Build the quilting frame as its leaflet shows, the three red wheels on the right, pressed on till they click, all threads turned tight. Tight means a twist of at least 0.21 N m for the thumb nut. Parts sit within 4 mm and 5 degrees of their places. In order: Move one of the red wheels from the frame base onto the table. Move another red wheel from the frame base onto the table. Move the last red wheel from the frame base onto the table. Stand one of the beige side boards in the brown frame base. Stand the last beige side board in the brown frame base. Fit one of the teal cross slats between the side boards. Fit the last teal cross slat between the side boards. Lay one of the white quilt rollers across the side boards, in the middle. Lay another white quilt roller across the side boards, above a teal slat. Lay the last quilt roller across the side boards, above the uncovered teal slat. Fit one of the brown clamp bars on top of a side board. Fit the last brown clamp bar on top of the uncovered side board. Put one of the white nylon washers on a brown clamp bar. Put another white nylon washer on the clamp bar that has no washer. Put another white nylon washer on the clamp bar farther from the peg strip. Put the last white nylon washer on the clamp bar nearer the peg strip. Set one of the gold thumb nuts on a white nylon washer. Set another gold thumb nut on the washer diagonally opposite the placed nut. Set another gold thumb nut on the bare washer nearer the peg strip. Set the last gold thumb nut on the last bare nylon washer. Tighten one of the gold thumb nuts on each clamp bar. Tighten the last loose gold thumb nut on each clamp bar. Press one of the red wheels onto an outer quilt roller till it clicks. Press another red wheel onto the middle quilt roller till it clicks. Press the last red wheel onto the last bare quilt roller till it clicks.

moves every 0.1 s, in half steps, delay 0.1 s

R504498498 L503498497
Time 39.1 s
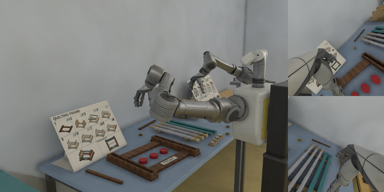C513 R590606743500600500438500578104t509490633i525612635m507613635r489613631e683583755 L500605642500600500562500422104t509510633i525388635m506387635r489387631e520578535

hold
Lr500511501
Lr499545493
Li501500500r499563468
Lr500552443
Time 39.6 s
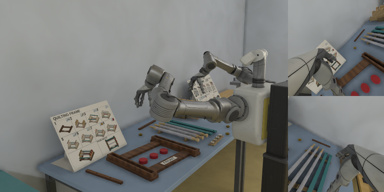C513 R590606743500600500438500578104t509490633i525612635m507613635r489613631e682583755 L500605641500600500563500422104t509510633i525388635m506387635r488420629e520578535

Lr500523451
Lr501504474
L504498498
Lr501500498
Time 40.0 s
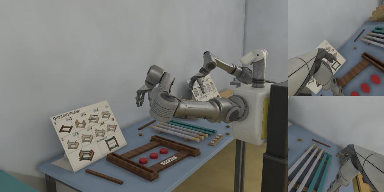C513 R590606743500600500438500578104t509490633i525612635m507613635r489613631e682583755 L500605641500600500563500422104t509510633i526388635m506387635r488457573e520578535

hold
R503502497496500502500
R504504488491498504500
R505508481485498506500e509506501
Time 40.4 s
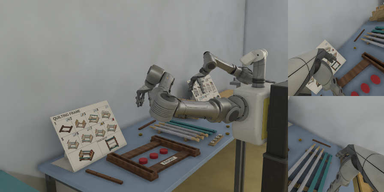C513 R590606742500600498437501578104t509490633i525612635m507613635r489613631e683584755 L500605642500600500562500422104t509510633i526388635m506387635r489457572e520578535

R506510472479498507500e520504502
R508510462473496509500e522506502
R509508453466496512500e527514502
R510506446458498513500e531518502
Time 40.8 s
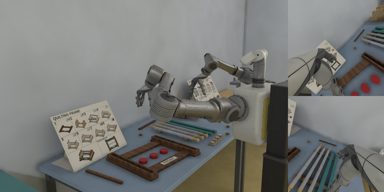C513 R591608735495598483435510576104t509490633i525612635m507613635r489613631e686585756 L500605642500600500562500422104t509510633i526388635m506387635r489457572e520578535

R511500439450502514500e538518502
R514490434443504515500e537516500
R517478430434506514500e543518499
R517464432426510515500e544520497
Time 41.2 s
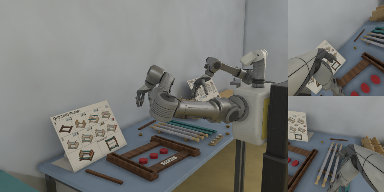C513 R592607720485585449434530569104t509490633i525612635m506613635r489613631e693587756 L500605642500600500562500422104t509510633i526388635m506387635r489457572e520578535

R515448437419516514500e550518496
R515430448413522515500e556520494
R513414464406526513500e559520491 Le499498503
R512402488398532510500e561520490 Le499500503
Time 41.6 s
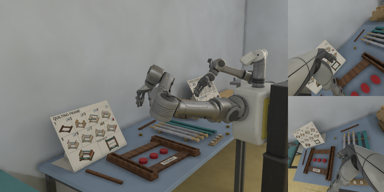C513 R594594707470542414438560551104t509490633i525612635m506613635r489613631e704590755 L500605642500600500562500422104t509510633i526388635m506387635r489457572e520578535

R508394518394536505500e560518488
R506394552389542503500e563518485
R503402585384546498500e562516483
R504418620381550495500e563510480
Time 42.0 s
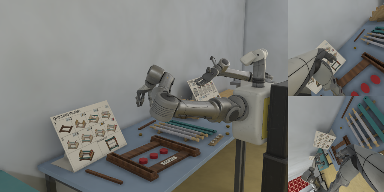C513 R594569713445475421445583511104t509490633i525612635m506613635r489613631e716592753 L500605642500600500562500422104t509510633i526388635m506387635r489457572e520577535

R508444650380554492500e562510478
R518472674379560490500e566498472
R536508680384566487500e572488466
R560540670398574484500e577476457
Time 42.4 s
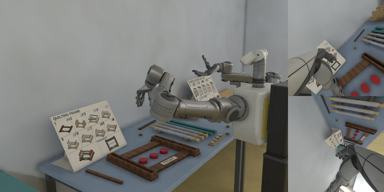C513 R595558748422439488446576462104t509490633i525612635m506613635r489613631e730592748 L500605642500600500562500422104t509510633i526388635m506387635r489457572e520577535

R583566647415578477500e583458448
R599580623428574473500e575448445
R605590601434566471500e561452449
R608600583436558470500e547452452
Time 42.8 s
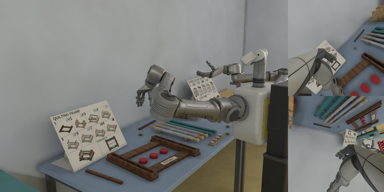C513 R612573780427465559435560454104t509490633i525612635m506613635r489613631e746584737 L500605642500600500562500422104t509510633i526388635m506387635r489457572e520577535

R610608561436552470500e540454455
R612610540432550472500e531456459
R609608522424552478500e522466469
R600600506413556489500e515478479
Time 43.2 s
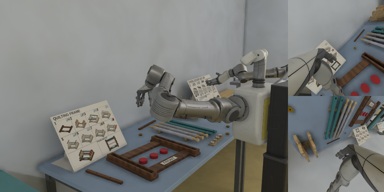C513 R632594793448507585429553453104t509490633i525612635m506613635r489613631e756574728 L500605642500600500562500422104t509510633i526388635m506387635r489457572e520577535

R585588495405564501500e507490491
R566572486404568509500e499504503
R547552478410566513500e497512508
R536540472417560515500e497512508
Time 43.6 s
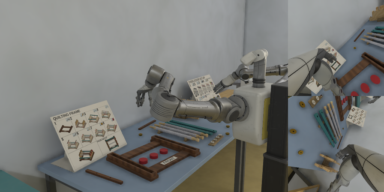C513 R652615793484562577411524462104t509490633i525612635m506613635r489613631e758571724 L500605642500600500562500422104t509510633i526388635m506387635r489457572e520577535

R526528468427554513500e499512507
R518518466437548511500e497512508
R512512467445542508500e499514507
R507508471453534507500e497514508
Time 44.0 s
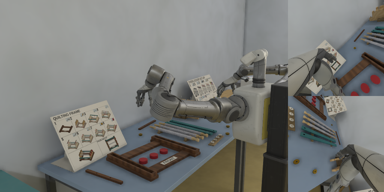C513 R658624785500593537400502493104t509490633i525612635m506613635r489613631e758572725 L500605642500600500562500422104t509510633i526388635m506387635r489457572e520577535

R507504475461528505500e497512508
R504502479467522505500
R503500481476516504500
R501498487483512501500
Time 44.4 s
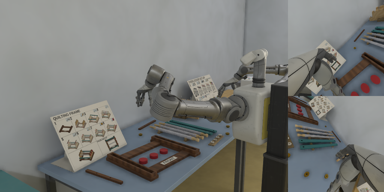C513 R659626778500600505401499516104t509490633i525612635m506613635r489613631e757573726 L500605642500600500562500422104t509510633i526388635m506387635r489457572e520577535

R501496493
hold
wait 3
R503498497
hold
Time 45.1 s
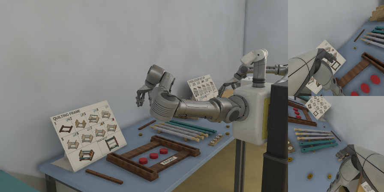C513 R659625777501600500402501520104t509490633i525612635m506613635r489613631e757574726 L500605642500600500562500422104t509510633i526388635m506387635r489457572e520577535

hold
hold
R503498497 Lt501495501i500504501m500503500
R505496496501500502500 Lt501492501i500507501m500507500
Lt502490500i500510500m500510500
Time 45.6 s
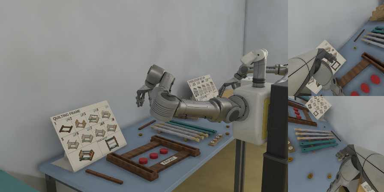C513 R660625777501600500402501520104t509490633i525612635m506613635r489613631e757573725 L500605642500600500562500422101t509507634i526390636m506389635r489457572e520577535

Lt502490500i500510500m500510500
Lt502490500i500510500m500510500
Lt502490500i500510500m500510500
Lt501495500i500508500m500505500
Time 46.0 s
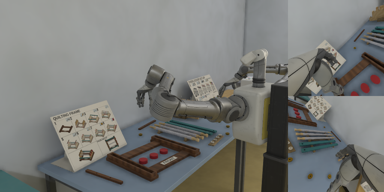C513 R660625777500600500402500520104t509490633i525612635m506613635r489613631e758572725 L500605642500600500562500422078t511495634i526402636m506401635r489457572e520577535

Lt501496500i500503500m500505500
L502498495m500502500
L503498492t501486499i499505499m500507499r500499498
Lt500499500i500501500m500502500r500499500
